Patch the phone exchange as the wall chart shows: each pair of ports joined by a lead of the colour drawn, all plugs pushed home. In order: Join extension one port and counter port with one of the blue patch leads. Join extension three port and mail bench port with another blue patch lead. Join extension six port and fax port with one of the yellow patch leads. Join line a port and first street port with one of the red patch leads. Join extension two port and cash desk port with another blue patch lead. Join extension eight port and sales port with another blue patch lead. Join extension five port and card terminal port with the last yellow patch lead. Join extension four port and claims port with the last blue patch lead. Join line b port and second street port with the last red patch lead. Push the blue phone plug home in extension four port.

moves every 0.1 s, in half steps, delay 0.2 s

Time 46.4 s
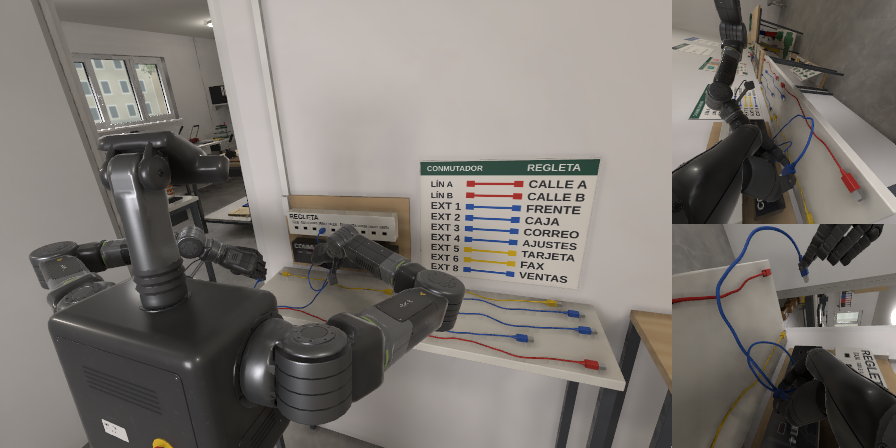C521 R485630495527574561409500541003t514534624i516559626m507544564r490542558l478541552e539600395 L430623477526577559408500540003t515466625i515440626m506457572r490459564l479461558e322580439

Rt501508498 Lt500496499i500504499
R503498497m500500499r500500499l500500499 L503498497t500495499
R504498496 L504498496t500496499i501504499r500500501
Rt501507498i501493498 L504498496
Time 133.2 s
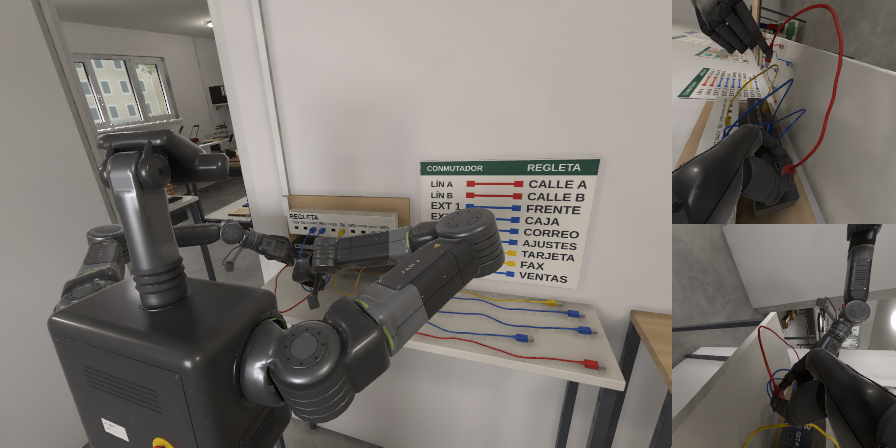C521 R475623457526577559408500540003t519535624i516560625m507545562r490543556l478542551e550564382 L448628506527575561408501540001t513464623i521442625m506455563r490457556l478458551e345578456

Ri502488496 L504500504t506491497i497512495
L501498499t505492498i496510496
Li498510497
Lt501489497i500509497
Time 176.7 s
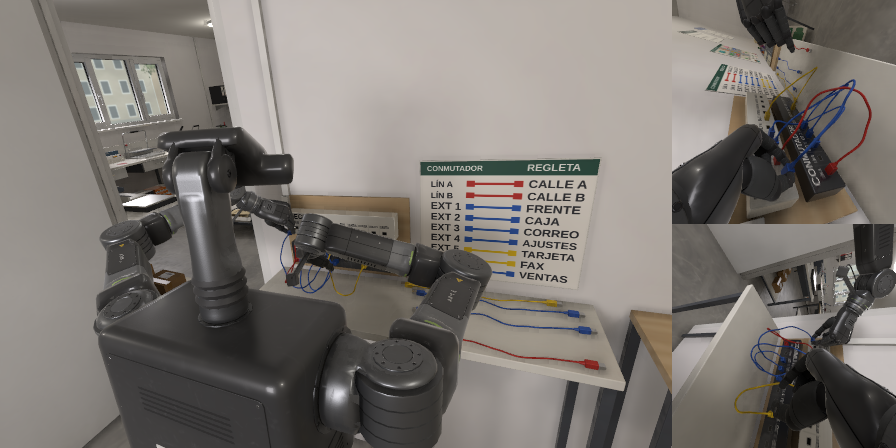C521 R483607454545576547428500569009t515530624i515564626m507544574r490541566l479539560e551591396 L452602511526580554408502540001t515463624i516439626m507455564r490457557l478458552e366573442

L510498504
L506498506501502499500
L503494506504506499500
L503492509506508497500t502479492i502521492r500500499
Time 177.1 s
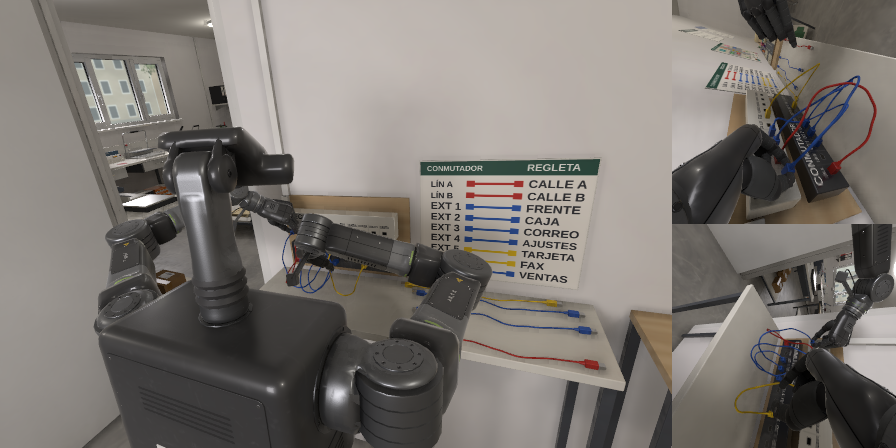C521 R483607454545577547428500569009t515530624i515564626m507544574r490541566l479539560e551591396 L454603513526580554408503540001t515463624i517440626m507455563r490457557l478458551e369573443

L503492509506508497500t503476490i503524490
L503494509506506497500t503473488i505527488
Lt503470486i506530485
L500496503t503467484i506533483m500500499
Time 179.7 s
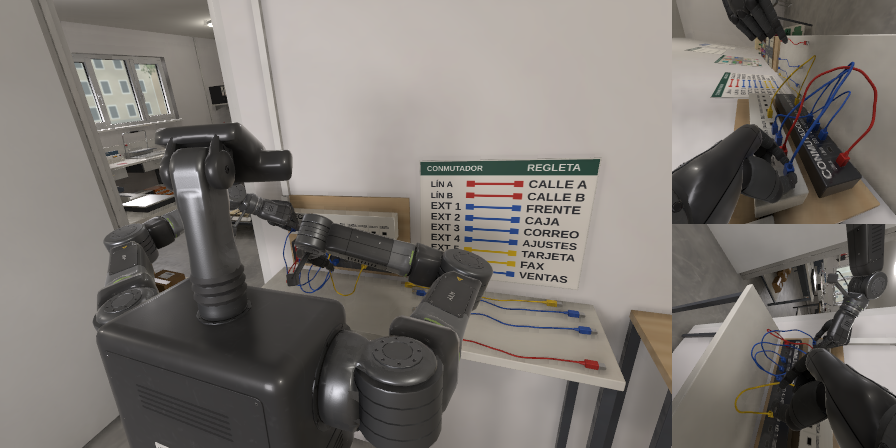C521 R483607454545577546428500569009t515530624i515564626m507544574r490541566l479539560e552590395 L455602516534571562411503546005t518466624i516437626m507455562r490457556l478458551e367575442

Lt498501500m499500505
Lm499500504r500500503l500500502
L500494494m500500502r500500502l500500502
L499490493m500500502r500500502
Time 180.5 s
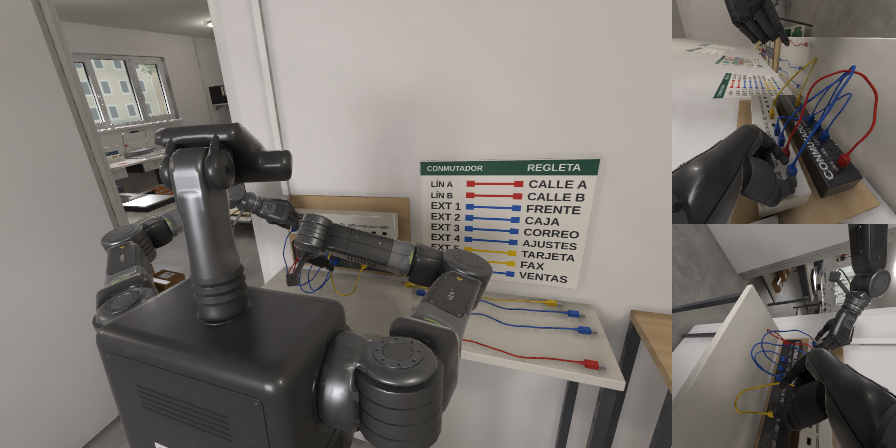C521 R483607454545577547428500569009t515530624i515564626m507544574r490541566l479539560e551590395 L454600514534571562411503546009t515470624i515436626m506456572r490459565l478461559e366575442

R512496492500502500500 L465458437500498500500
R529494484 L466468427499494501500
R554492473 L478480424497490500500
R580490462501502501500 L498494428496484501500
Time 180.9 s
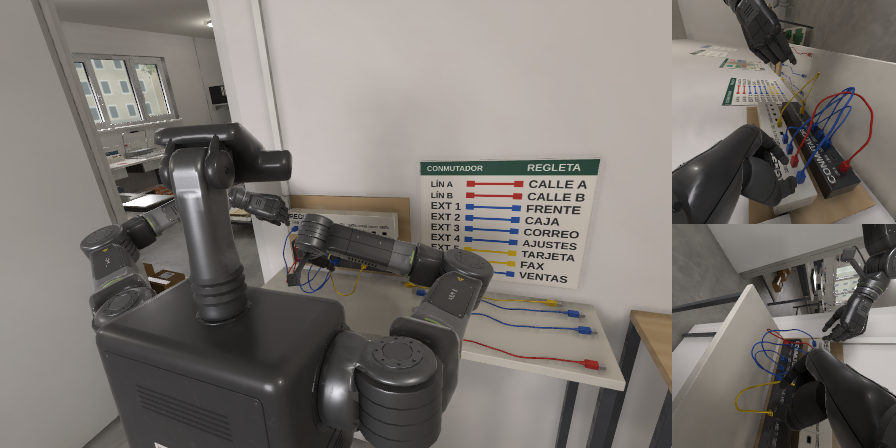C521 R484607453545577546428500569009t515530624i515564626m507544574r490541566l479539560e552590395 L448592504533571562410503544009t515470624i515436626m506456574r490460566l479461560e359573436

R602488453501506501500 L513506430496478501500
R613490448 L523512431496476504500e482490478
R619488445499506499500 L523516431496474504500e489484486
R619486445 L524516433494474503500
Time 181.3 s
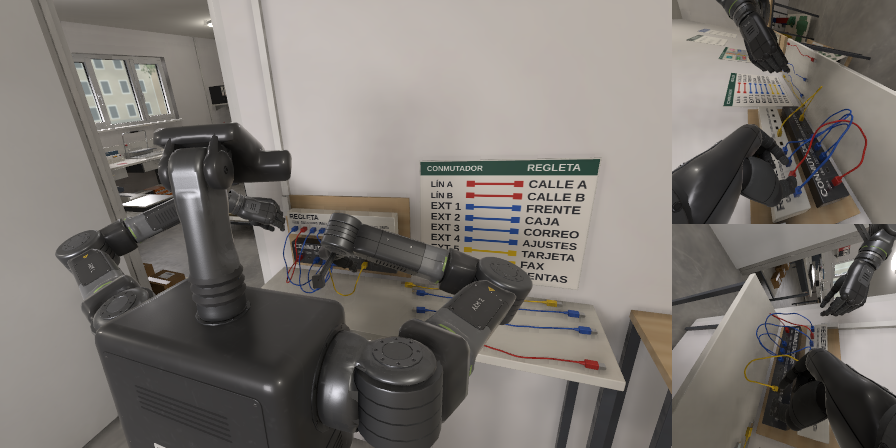C521 R498605447545576546429499571009t515530624i515564626m507544574r490541566l479539560e564591385 L446591492526572564406503535009t515470624i515436626m506456574r490460566l479461560e350573429

R616484445500504500500 L524516433496474501500
R619486442500506500500 L523518431494472503500
R613488445e553488370 L524516436494474503500
R600488452499504499500 L523514443496478501500
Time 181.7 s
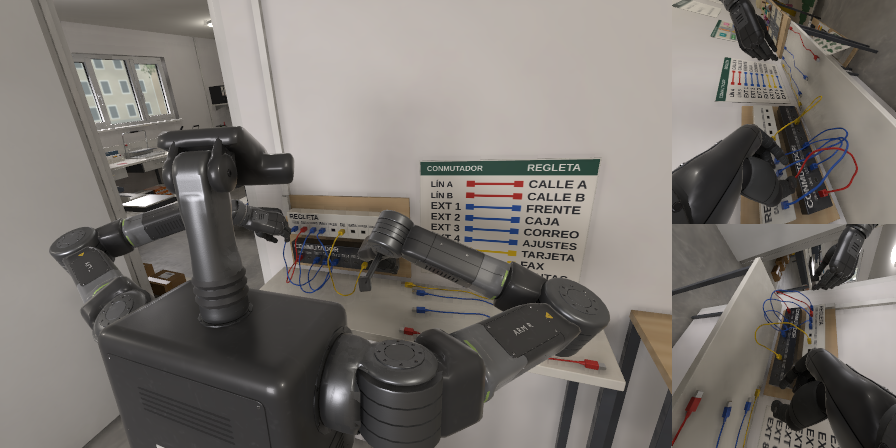C521 R521603436547576545431499573009t515530624i515564626m507544574r490541566l479539560e581592364 L450595479513574566402501517009t515470624i515436626m506456574r490460566l479461560e349570428

R579492464499504501500 L517512457496482501500
R553494474 L509508469497488500500
R531494487500502500500 L503504483499492501500
R511496495 L502500493
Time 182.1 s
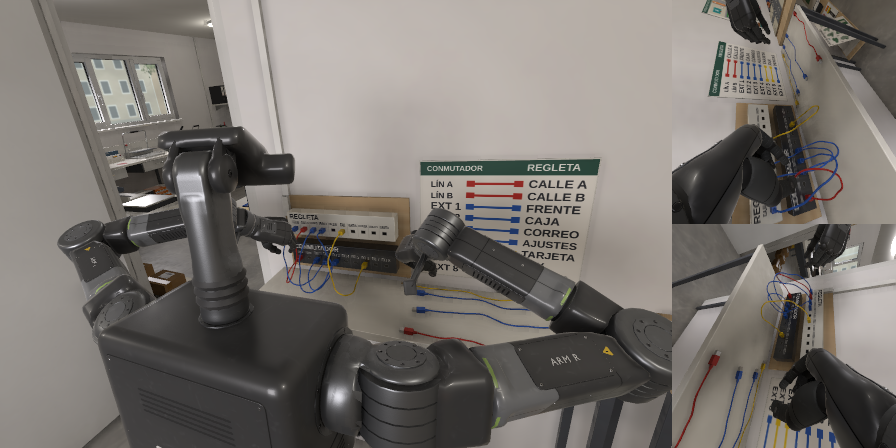C521 R543601426548577543434499575009t515530624i515564626m507544574r490541566l479539560e589590340 L455599466500576564400500500009t515470624i515436626m506456574r490460566l479461560e353568431

hold
hold
hold
hold
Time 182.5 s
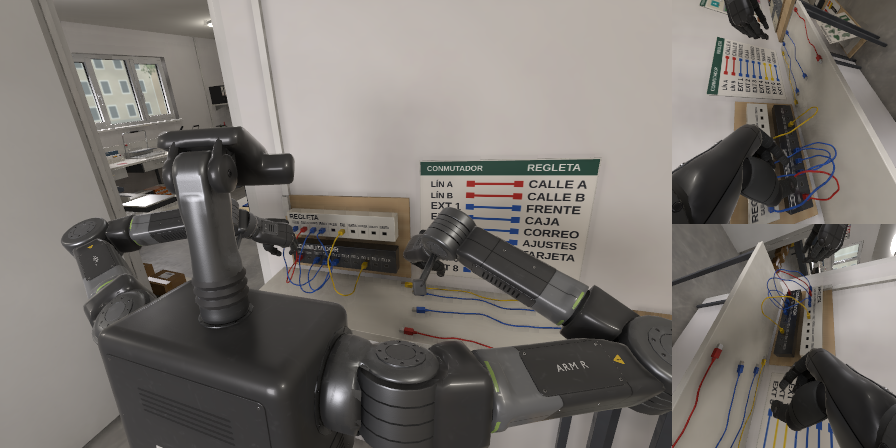C521 R546601424548577543434500575009t515530624i515564626m507544574r490541566l479539560e590590335 L455599465498577564400500498009t515470624i515436626m506456574r490460566l479461560e354567432

hold
L499500499
R499500501 L497500500
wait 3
B500499500
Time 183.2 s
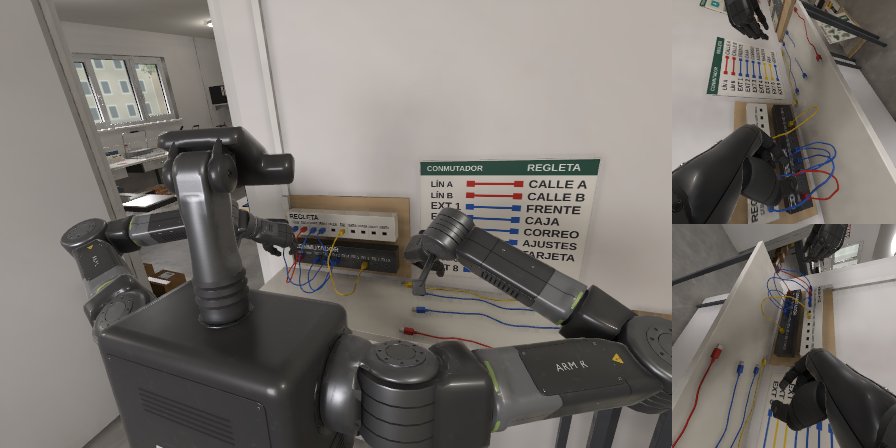C521 R546601425548577543434500575009t515530624i515564626m507544574r490541566l479539560e590590335 L455599465498577564400500498009t515470624i515436626m506456574r490460566l479461560e354567431

B500492500
R500498497 B500479499
B500464499
B500451499
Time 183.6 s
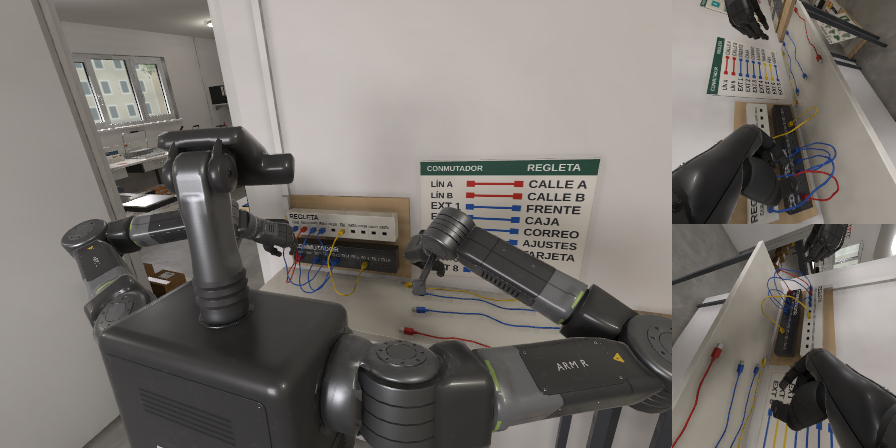C521 R546601425548576542434500575009t515530624i515564626m507544574r490541566l479539560e591590335 L455600465499577564400500498009t515470624i515436626m506456574r490460566l479461560e355567431

L513496493 B500444499
B500442498
B500444498
B500453499
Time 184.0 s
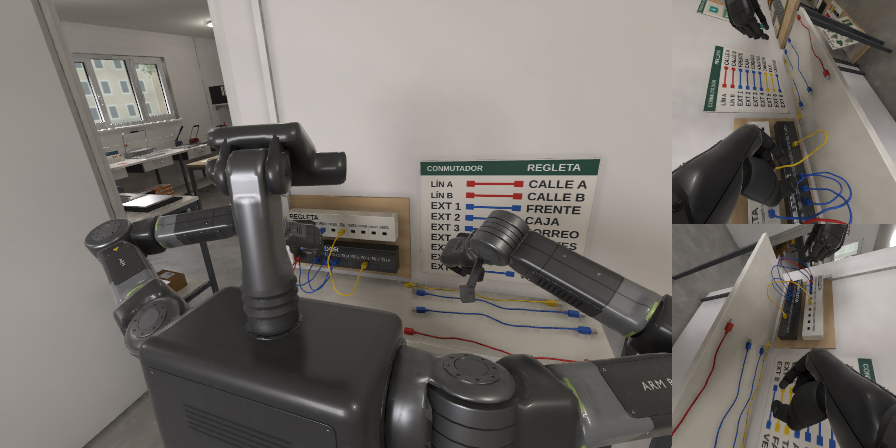C521 R564601416548577542435500576009t515530624i515564626m507544574r490541566l479539560e607590326 L473599457499577564400500498009t515470624i515436626m506456574r490460566l479461560e372567425

B499465500
B499481500
hold
hold
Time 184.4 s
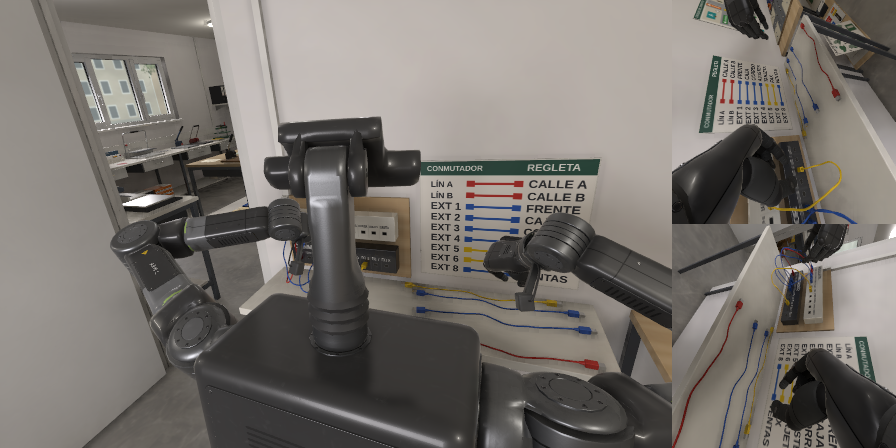C521 R583601408548577542435499576009t515530624i515564626m507544574r490541566l479539560e625590319 L492599449498576564400499498009t515470624i515436626m506456574r490460566l479461560e390567416

hold
hold
hold
hold
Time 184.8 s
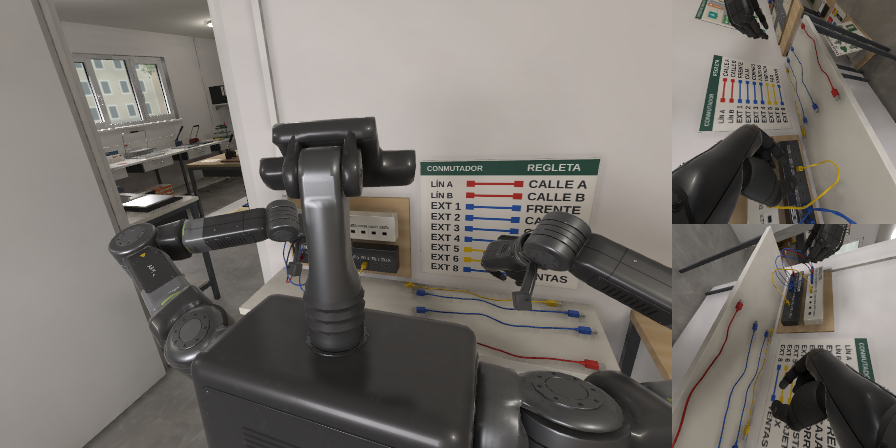C521 R582601408549576542435500576009t515530624i515564626m507544574r490541566l479539560e627590318 L491600449499577564400500498009t515470624i515436626m506456574r490460566l479461560e391567415

hold
hold
hold
R510504504500504500500t500497500i500503499 L508504500500496500500t500503500i500497499
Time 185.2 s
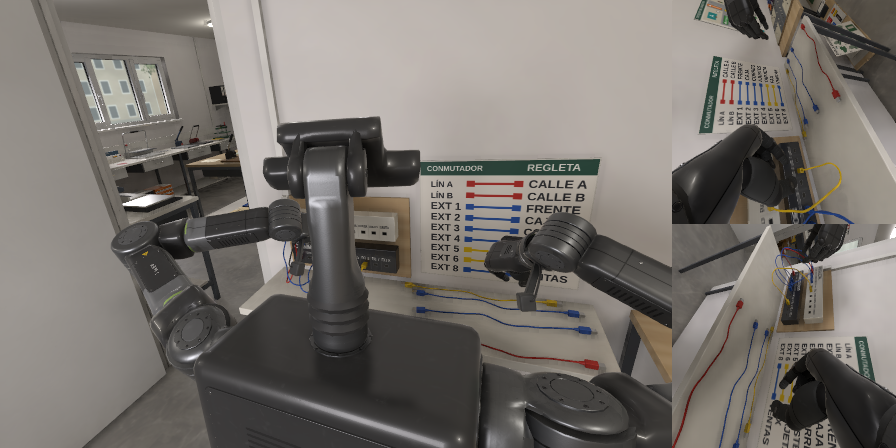C521 R583601407548577542435500576009t515530624i515564626m507544574r490541566l479539560e627590318 L493599449499577564400500498009t515470624i515436626m506456574r490460566l479461560e391567416

R524510510499510501500 L525510501499490499500
R550522521500522503500 L552524506497478500500i500498500
R574534534501534504500 L576536510496468498500
R598546545500544506500 L600548512494458497500
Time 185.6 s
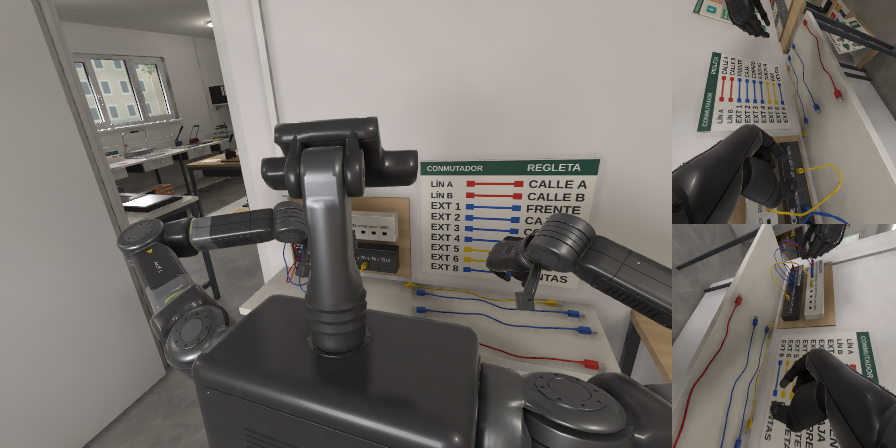C521 R586602409550577539438500579012t515528624i515566625m507544574r490541566l479539560e627590318 L495601449496577564400500494012t515472624i515434625m506456574r490460566l479461560e394566418

R610554552498550507500 L616556514496452496500
R617556554498552507500 L624560514496448496500e691498553
R616554555500552506500e491522537 L620558516496448496500
R610554552498552504500 L616556517496450496500
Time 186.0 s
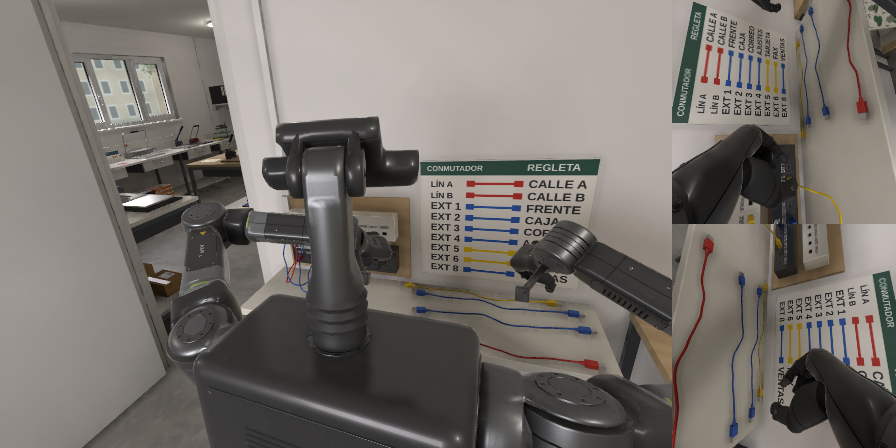C521 R607612418556580522466498594013t515527624i515567625m507544574r490541566l479539560e626594319 L515612452479580557407501464013t515473624i515433625m506456574r490460566l479461560e421564431

R602550549500552503500 L607554522496452496500
R581552544500548503500 L590556533497454497500
R560548543500544503500 L572552547497456497500
R534546536500540503500 L552548561497460497500
